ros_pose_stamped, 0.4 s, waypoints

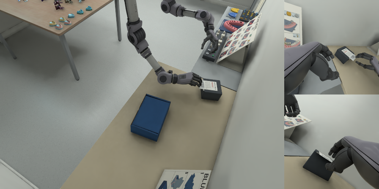R 514 -97 85, 68 46 -57, 48 32 82, 27, tips 15 25 125, 22 67 126, 5 67 125, -13 67 122, -32 68 110. L 422 144 163, 5 -79 -62, -99 -13 8, 47, tips 15 -16 125, 23 -78 125, 5 -78 125, -14 -78 121, -35 -78 109. Base. Camera 747 -923 944, -39 47 -79, 75 67 3
right_pose: {position: {x: 0.5138, y: -0.0966, z: 0.0847}, orientation: {x: 0.418, y: 0.782, z: 0.410, w: 0.216}}
right_gripper: {position: 0.0269}
right_thumb: {thumb_x: 0.0154, thumb_y: 0.0250, thumb_z: 0.1250}
right_index: {index_x: 0.0223, index_y: 0.0671, index_z: 0.1256}
right_middle: {middle_x: 0.0050, middle_y: 0.0667, middle_z: 0.1253}
right_ring: {ring_x: -0.0126, ring_y: 0.0671, ring_z: 0.1220}
right_little: {little_x: -0.0324, little_y: 0.0679, little_z: 0.1095}
left_pose: {position: {x: 0.4223, y: 0.1445, z: 0.1631}, orientation: {x: 0.688, y: -0.579, z: 0.303, w: 0.316}}
left_gripper: {position: 0.0473}
left_thumb: {thumb_x: 0.0150, thumb_y: -0.0156, thumb_z: 0.1247}
left_index: {index_x: 0.0233, index_y: -0.0776, index_z: 0.1253}
left_middle: {middle_x: 0.0050, middle_y: -0.0781, middle_z: 0.1251}
left_ring: {ring_x: -0.0136, ring_y: -0.0783, ring_z: 0.1214}
left_little: {little_x: -0.0346, little_y: -0.0783, little_z: 0.1094}
base: {forward: 0.0000, left: 0.0000, turn_left: 0.000}

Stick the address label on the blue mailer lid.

right_pose: {position: {x: 0.5350, y: -0.0823, z: 0.0764}, orientation: {x: 0.418, y: 0.783, z: 0.408, w: 0.215}}
right_gripper: {position: 0.0162}
right_thumb: {thumb_x: 0.0154, thumb_y: 0.0315, thumb_z: 0.1240}
right_index: {index_x: 0.0220, index_y: 0.0596, index_z: 0.1252}
right_middle: {middle_x: 0.0050, middle_y: 0.0609, middle_z: 0.1252}
right_ring: {ring_x: -0.0114, ring_y: 0.0593, ring_z: 0.1220}
right_little: {little_x: -0.0311, little_y: 0.0611, little_z: 0.1096}
left_pose: {position: {x: 0.4224, y: 0.1446, z: 0.1632}, orientation: {x: 0.688, y: -0.579, z: 0.303, w: 0.316}}
left_gripper: {position: 0.0475}
left_thumb: {thumb_x: 0.0152, thumb_y: -0.0153, thumb_z: 0.1249}
left_index: {index_x: 0.0232, index_y: -0.0774, index_z: 0.1253}
left_middle: {middle_x: 0.0050, middle_y: -0.0786, middle_z: 0.1251}
left_ring: {ring_x: -0.0139, ring_y: -0.0781, ring_z: 0.1214}
left_little: {little_x: -0.0348, little_y: -0.0789, little_z: 0.1095}
